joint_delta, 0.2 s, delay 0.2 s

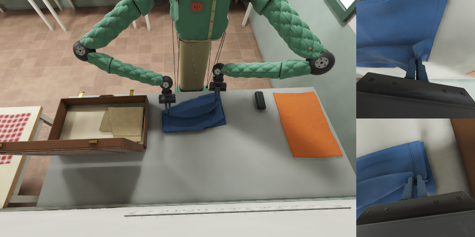R joints 52 60 -99 131 11 -69 90, 541 -233 866, 55 1 -84, 1 -100 -1, 9. L joints 73 38 -127 136 13 -85 -73, 469 110 889, 54 1 -84, 16 98 12, 5. Torso joints 858. Base. Camera 1096 -155 1894, -44 -1 -90, 2 100 -2

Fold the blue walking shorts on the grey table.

R474501495499441500521495 L464491494489458480530495 B500500500
